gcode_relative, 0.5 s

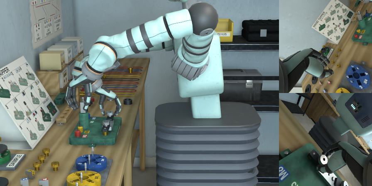R 361 36 67, 0 0 -100, -100 -9 0, 34, tips 13 16 105, 21 62 105, 5 62 106. L 397 452 217, 0 0 -100, -94 34 0, 19, tips 13 -23 105, 20 -55 105, 5 -55 105. Base. Camera 133 1800 617, 6 -96 -26, -100 -6 -1

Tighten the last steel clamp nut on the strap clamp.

T1 G91 G1 X0.0 Y-0.3 Z0.0 A0.0 B0.0 C0.0 S21.2
T1 M100 (thumb) -0.4 7.5 -0.9
T1 M100 (index) -1.0 -5.0 0.0
T1 M100 (middle) 0.0 -5.9 -1.0
T2 G91 G1 X-0.2 Y-0.5 Z0.3 A0.0 B0.0 C0.0 S19.3
